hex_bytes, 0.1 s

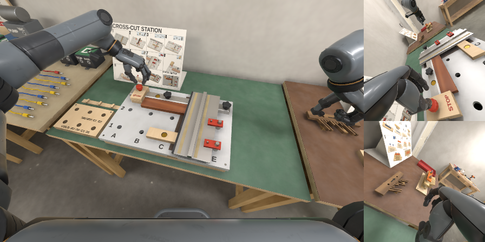R 469 353 277, 0 100 -1, 92 -1 -39, 22, tips 17 20 108, 26 73 109, 6 44 75, -13 40 67. L -190 395 526, 3 100 0, -100 3 -1, 22, tips 17 -28 124, 25 -64 125, 6 -69 125, -13 -40 66. Base. Head 0 53. Camera 547, 0 80 60, 100 0 0

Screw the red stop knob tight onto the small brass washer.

800800800800800800C4680080080080080080080080080080080080089B6EF8428047FB8ADCC0800800800800800800800800800800800800800800800800800
